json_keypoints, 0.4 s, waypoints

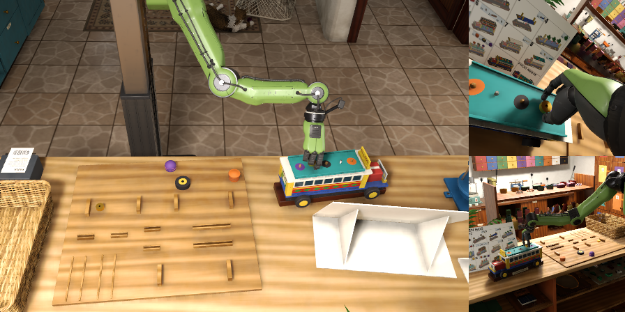R 480 -551 166, 0 5 -100, -14 -99 -5, 14, tips 6 27 125, 25 67 126, 6 45 69, -10 42 61. Base. Camera 106 -1492 1172, 9 69 -72, 100 -8 4
{"arm": {"points": [480.0, -557.0, 285.9, 482.1, -534.8, 166.8, 477.3, -568.1, 165.2], "thumb": [5.9, 27.0, 124.6], "index": [24.6, 66.6, 125.7], "middle": [6.1, 44.8, 69.1], "ring": [-10.0, 41.9, 61.5]}, "base": [0.0, 0.0, 0.000]}

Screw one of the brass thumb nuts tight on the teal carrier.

{"arm": {"points": [480.6, -556.8, 286.0, 481.7, -541.4, 166.6, 478.9, -561.2, 165.6], "thumb": [8.6, 44.0, 123.2], "index": [24.3, 49.4, 122.3], "middle": [6.1, 44.8, 68.7], "ring": [-9.9, 41.9, 61.1]}, "base": [0.1, 0.0, 0.000]}
